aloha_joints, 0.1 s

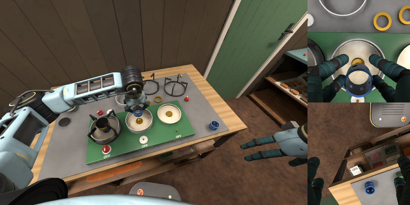R joints 94 108 -84 144 -83 96 127, 274 -349 219, -1 0 -100, 0 100 0, 112, tips 19 -66 131, 19 66 131, -19 66 131, -19 -66 131. L joints 69 39 -73 115 -118 101 2, 461 131 164, 24 10 -97, 38 -93 0, 29, tips 19 22 131, 19 -22 131, -19 -27 132, -19 28 132. Torso joints 736. Base. Camera 129 7 611, 63 7 -77, 11 -99 0
[1.208, 0.684, -1.270, 2.007, -2.068, 1.756, 0.029, 0.26, 0.019, 0.022, 0.131, 0.019, -0.022, 0.131, -0.019, -0.027, 0.132, -0.019, 0.028, 0.132, 1.635, 1.877, -1.471, 2.513, -1.448, 1.684, 2.213, 1.00, 0.019, -0.066, 0.131, 0.019, 0.066, 0.131, -0.019, 0.066, 0.131, -0.019, -0.066, 0.131, 0.736, 0.000, 0.000, 0.000]

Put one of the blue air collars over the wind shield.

[1.147, 0.691, -1.323, 1.988, -2.146, 1.679, 0.029, 0.26, 0.019, 0.022, 0.131, 0.019, -0.022, 0.131, -0.019, 0.014, 0.112, -0.019, -0.014, 0.112, 1.635, 1.877, -1.471, 2.513, -1.449, 1.684, 2.213, 1.00, 0.019, -0.066, 0.131, 0.019, 0.066, 0.131, -0.019, 0.066, 0.131, -0.019, -0.066, 0.131, 0.736, 0.000, 0.000, 0.000]
